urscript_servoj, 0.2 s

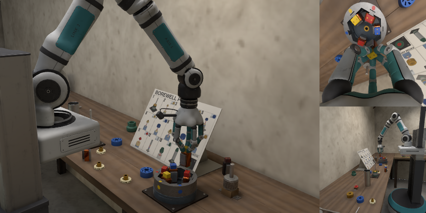R joints 29 23 120 0 37 -23, 450 -220 172, -1 0 -100, 99 -11 -1, 15, tips 0 -17 146, 16 -5 146, 9 12 146, -9 12 145, -17 -5 146. Torso joints 724. Base. Camera -412 -896 638, 70 66 -28, 69 -72 2
servoj([0.5124, 0.3993, 2.0921, -0.0068, 0.6542, -0.3985])
rq_move(230)
set_thumb([0.000, -0.017, 0.146])
set_index([0.016, -0.005, 0.146])
set_middle([0.009, 0.012, 0.146])
set_ring([-0.009, 0.012, 0.145])
set_little([-0.017, -0.005, 0.146])
set_torso([0.724])
set_base([0.000, 0.000, 0.0000])

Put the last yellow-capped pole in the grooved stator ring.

servoj([0.5118, 0.4313, 2.0958, -0.0077, 0.6218, -0.3954])
rq_move(254)
set_thumb([0.000, -0.008, 0.142])
set_index([0.003, -0.003, 0.139])
set_middle([0.009, 0.003, 0.142])
set_ring([-0.009, 0.004, 0.142])
set_little([-0.005, -0.003, 0.139])
